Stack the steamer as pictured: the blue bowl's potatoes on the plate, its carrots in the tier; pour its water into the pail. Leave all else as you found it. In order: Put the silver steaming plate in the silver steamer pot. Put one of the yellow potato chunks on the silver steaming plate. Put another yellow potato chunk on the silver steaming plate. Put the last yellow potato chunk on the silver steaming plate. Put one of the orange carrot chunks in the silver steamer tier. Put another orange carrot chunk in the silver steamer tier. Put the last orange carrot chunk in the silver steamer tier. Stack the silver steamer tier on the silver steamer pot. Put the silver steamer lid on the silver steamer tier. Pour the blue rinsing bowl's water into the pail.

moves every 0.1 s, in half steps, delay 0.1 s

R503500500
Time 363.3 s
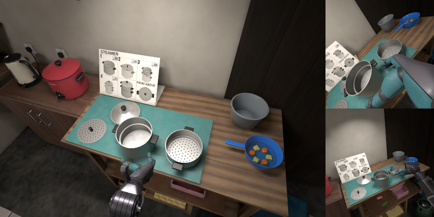C550 R465674329450544574586537536093t515490622i521603619m504605623r487605619l472601598e460657260

Rm500499500
Ri498500500m500485501r500493502l500498501
Ri496500500m500461494r500464501l501481507
Ri495500500m501442477r501441485l504457503
Rm502447465r503437465l509439482
Rm502468470r505459461l509450468
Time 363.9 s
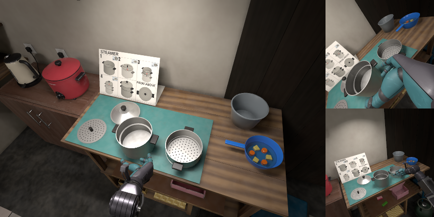C550 R465674329450545574586537536075t515490622i517603619m505558612r487560616l473573605e460657260

Ri499500500r503483470l507472469
Rm501497493r501497490
Rm500499497r500499497l502498494
R503498500r500499497l501499498
R503490500r500499496e499492502
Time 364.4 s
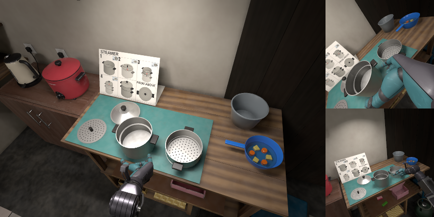C550 R465674329450545574586537536065t515490622i516603619m506537587r491532582l482533572e460657260

R503482500l500500499e500482500
R503474500e500474500
R503466500e499468502
R503458500e499460502
R503452500e502454501
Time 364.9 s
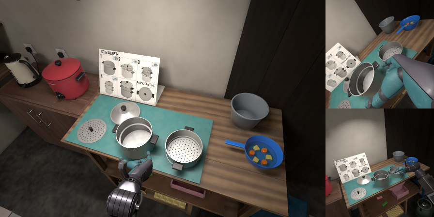C550 R465667329450545574586537536065t515490622i516603619m506537587r491532579l482533570e460651260

R503448500e502450501
R503448500e502448501
R503454500e502456501
R504456501e499454502
R504456501e500458503
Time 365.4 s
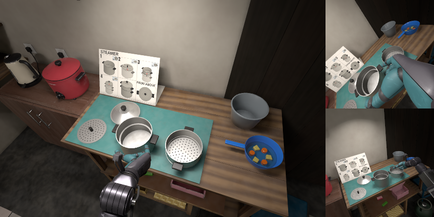C550 R465653329450545574586537536065t515490622i516603619m506537587r491532579l482533570e460638260

R503456500e500456500
R503456500e500456500
R503456500e500456500
R503456500e500456500
R503456500e500456500
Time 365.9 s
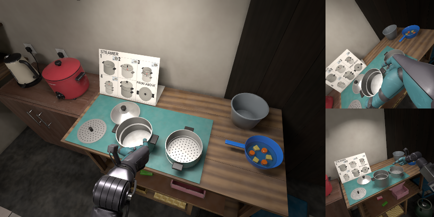C550 R465641329450545574586537536065t515490622i516603619m506537587r491532579l482533570e460625260

R503454500e499454502
R503454500e499454502
R503456500e500456500
R504458501e501456498
R504460501e502460501
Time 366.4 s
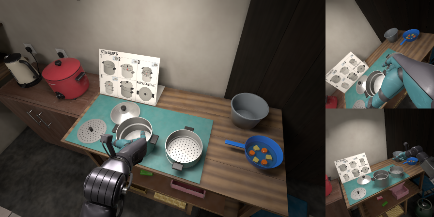C550 R465629329450545574586537536065t515490622i516603619m506537587r491532579l482533570e460613260

R503458500e500458500
R503454500e500454500
R503454500e500454500
R503454500e500454500
R503454500e501454498
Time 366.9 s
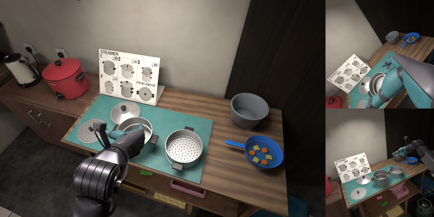C550 R465617329450545574586537536065t515490622i516603619m506537587r491532579l482533570e460601260

R504458501e502458501
R504460501e500458500
R504464498e501464498
R504470498e498470499
R504478501e501476498
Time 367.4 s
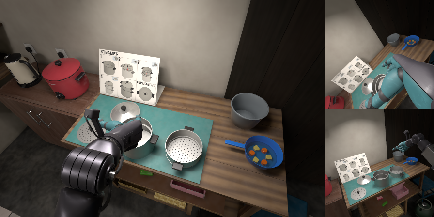C550 R465606329450545574586537536065t515490622i516603619m506537587r491532579l482533570e460590260

R504488501
hold
hold
hold
R503498500
B505503500
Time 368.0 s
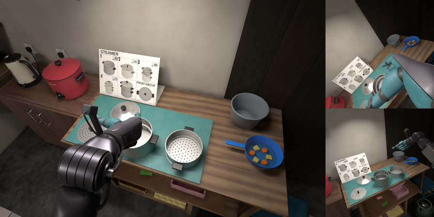C550 R465604329450545574586537536065t515490622i516603619m506537587r491532579l482533570e460587260

B516508501
B528514502
B539520503
B547524503
B551526503
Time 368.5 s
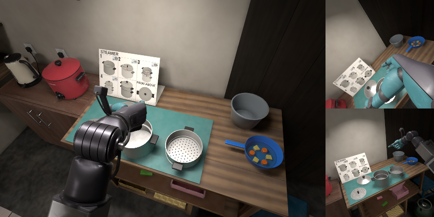C550 R468604344449544574585537536065t515490622i516603619m506537587r491532579l482533570e463587273

B553528503
B551527503
B545523503
B537518503
B526513502
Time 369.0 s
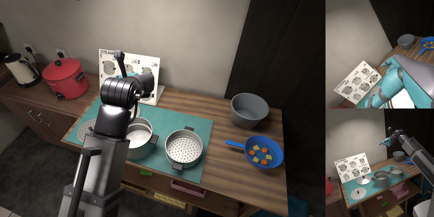C550 R472604374448545573585537537065t515490622i516603619m506537587r491532579l482533570e468587302

B513507501
hold
hold
hold
hold
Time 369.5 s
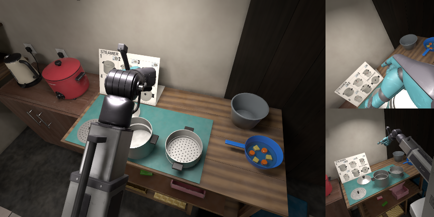C550 R473604379448544573585537538065t515490622i516603619m506537587r491532579l482533570e469587310

hold
hold
hold
R489514509498498499500t500503500i500498501
R471530521494496498500t500506500i500495502
R452548530491496496500t500509500i499492502
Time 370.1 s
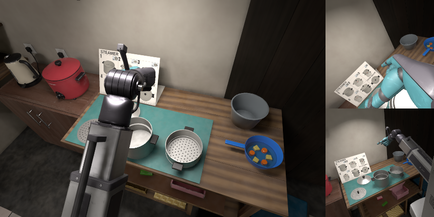C550 R472605380448545572585537538064t515490622i516603619m506537587r491532579l482533570e468587311

R439562535487494494500t500510500i499490503
R431568535486494492500t500511500i499490502
R430572534484494491500t500512500i500492502
R429574531485494490500t500511500i500492501
R430574529485494490500t500509500i500491501
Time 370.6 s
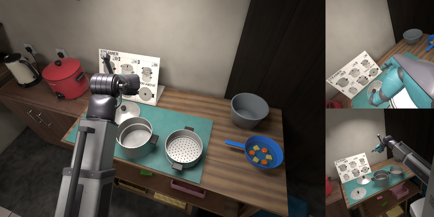C550 R455622389448557564585536538043t515505622i515590622m506536587r491532579l482533570e454597321

R428574525485494490500t500506500i500489501
R429576524486494488500t500505500i500489500
R430578519488494486500t500504500i500489500
R430578516488494486500t500505500
R431578515489494485500t500506500
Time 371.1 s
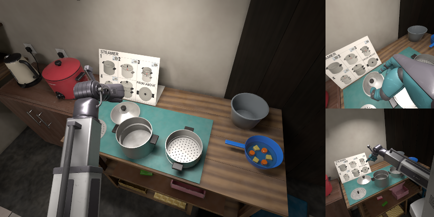C550 R434644395452570553587531538024t515516622i515575623m506536587r491532579l482533570e436610331

R429580514490494483500t500503500i500499500
R429580511490494483500t501505499i501490499m500499499r500499498l501500499
R431578508491494481500t500499500i499500500m501500500r500500499l501500500
R431580505491494481500t500502500i500501500m500500501
R427580503494492481500t499502500m500500501l500500501
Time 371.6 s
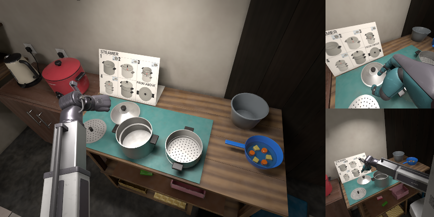C550 R415667398462582543589520541013t515522622i516566623m506536586r491531578l482532570e415626338

R427580500495490482500t500503500
R428578498497490483500
R427576495497490483500
R429572494499488484500
R446556494499490487500
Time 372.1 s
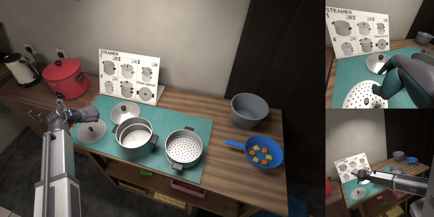C550 R394689397473589537588506548014t515524622i515570623m506536587r491532578l482532570e394644339

R463540493501492491500
R481520496
hold
hold
hold
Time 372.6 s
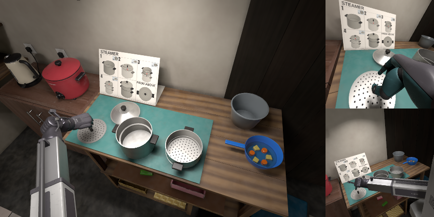C550 R385698396478590536585500553014t515524622i515570623m506536587r491532578l482532570e385653337

hold
hold
R506498502
hold
R504498501
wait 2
R501520498498500499500
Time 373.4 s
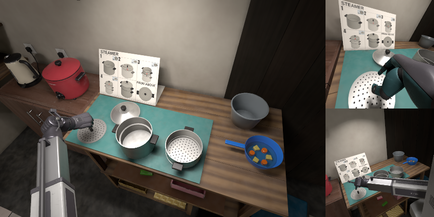C550 R386698396478590536585500553014t515524622i515570623m506536587r491532578l482532570e385653337

R500542497
R498554499
R498556499t500502500i500499500
R500548500t500505500i500496500
R501536498
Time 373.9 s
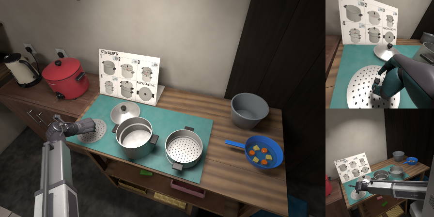C550 R385710396478591536585500553013t515525622i515570623m506536587r491532578l482532570e384662338

R503518500t500505500i500496500
Rt500504500i500495499
Rt500504500i501495499
R503498500t499504500i500496499
Rt499504500i499505501
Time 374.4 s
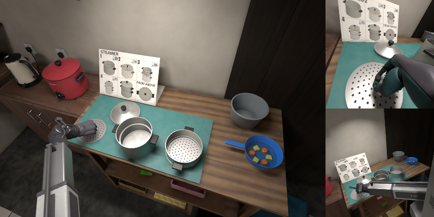C550 R385714396478591536585500553002t515532622i516563622m506536587r491532578l482532570e384666338

Rt500501500
Rt500506498i500499500m500500498r500499498l501500499
Rt502511496i502490498m500498496r500499496l501499496
Rt501513494i502486497m500498496l502499496
Rm500498496r500499496l502499496
Rt501512495i501488497m500498496r500499496l502500496
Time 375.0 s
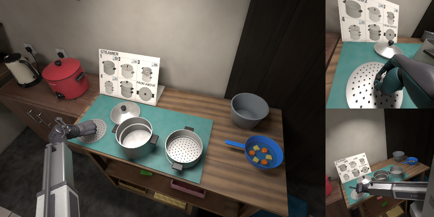C550 R385714396478591536585500553000t515536621i516564622m506535584r491531576l482531567e384666338

R503496500t502512496i502488497m500498496r500499496l501499496
R503480500m500499496r500499496l501499496
R507460497499502502500m500499496r500499496l500499496
R517436493499506502500m501499496r500499496
R530416489500508500500m501499496r500499496l500500498
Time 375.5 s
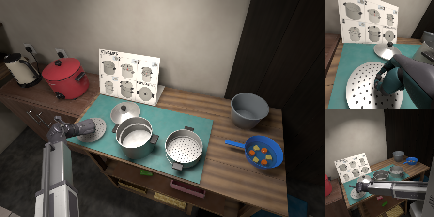C550 R385710395478591536585500552000t515537621i516564622m506533579r492529571l484530561e384662337

R544414482500510500500m500499496r500499496l501501498
R558418477500512500500
R570426474500512500500m500500497r500500496l500501499
R576436468500512500500
R583444466500512500500
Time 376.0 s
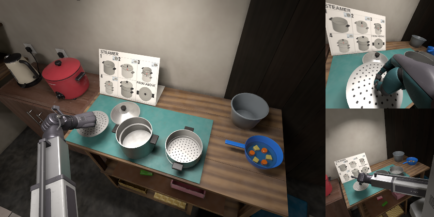C550 R398688390481591537590500544000t515537621i516564622m507532574r492528567l484531557e393644333

R587450463500512500500m500500497r500500497
R591460464500514500500
R594466464500514500500
R593472463500514500500
R595478462500514500500
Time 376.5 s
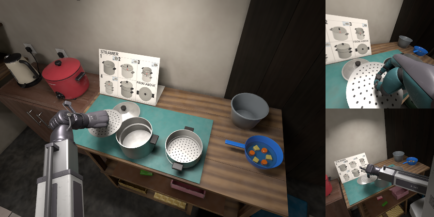C550 R421675380485591540594501533000t515537621i516564622m507532570r492528564l483531557e410634324

R599484460498514499500
R598492459500512497500
R590504463501512498500
R582514467500512500500
R559522478500510500500
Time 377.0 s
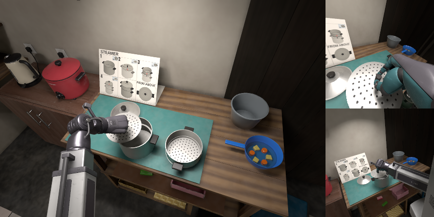C550 R447672370490591541598501522000t515537621i516564622m507532570r492528564l483531557e428632315

R532526489
R513516495498502499500
R506506499498502499500
hold
hold
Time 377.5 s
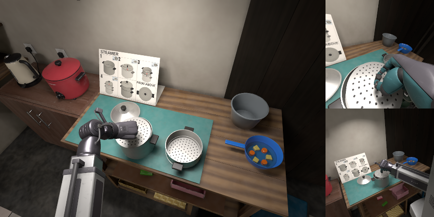C550 R455677366492591541598500517000t515537621i516564622m507532570r492528564l483531557e434635313

R501506516493500500500
R500512532484500498500
R501520530484500498500
R502528518490500500500t503512496m500501500l501500500
R503534507500500500500
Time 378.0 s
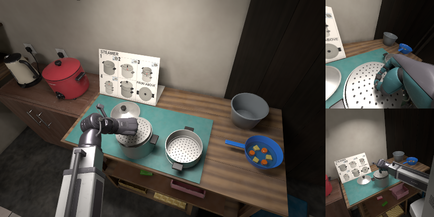C550 R455680371493594534599501517000t515537621i516564622m507532570r492528564l483531557e433636321

R503540500507500500500
R502550494513500499500
R502556494516500499500t502509497i501491498
R502548497t500503499i500497499r500500499
R503534500504500501500t500499500i500501500r500500501
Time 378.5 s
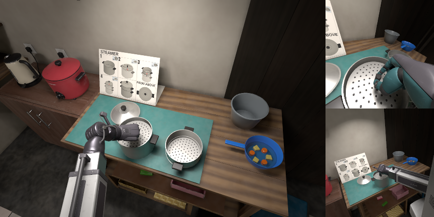C550 R455692371494591540599499517000t516537621i516564622m507533570r492528564l483531556e433647318

R503516500r499500500
Rt500499500r499500500
R503500500t500499500i500501500r500500499
Rt500497500i500503500
Rt500490500i500509500m500500504r500500503l500499503
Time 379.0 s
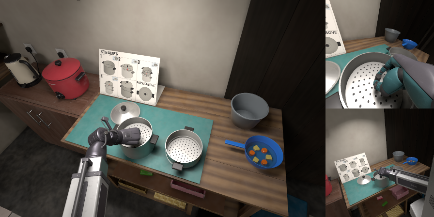C550 R455697371494591542599499517000t516535621i516566622m507533570r492528565l483531556e433652317

Rt499489500m500501506l499500509
Rt499490500i499506500m499502511r499502507l499500507
R502498501t499495500r500501506l500500506
R504484501t500497500m499503508l500501507
R513466499500502497500m500501503r500501503
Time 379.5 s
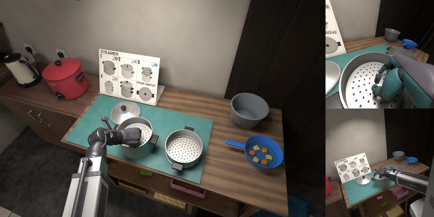C550 R455696371494591542599499517017t515523621i515575622m506534581r492529572l482530564e433652317

R536448498503504492500i500499501m500501503r499501503l500502505
R558438497507508490500m500501502r499501503
R582448494512510486500i500498500m500501503r499501503
R598464493514510483500r500501502l501501502
R606476492517510480500
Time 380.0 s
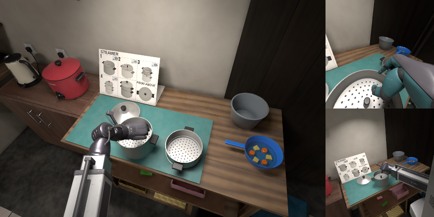C550 R469683370504588547599490511018t515522621i515574623m506536585r491531577l481532570e439644316

R612486491519512479500m500500501
R610494490521514478500
R609500488519514479500
R611504488520514482500
R612506486519512484500
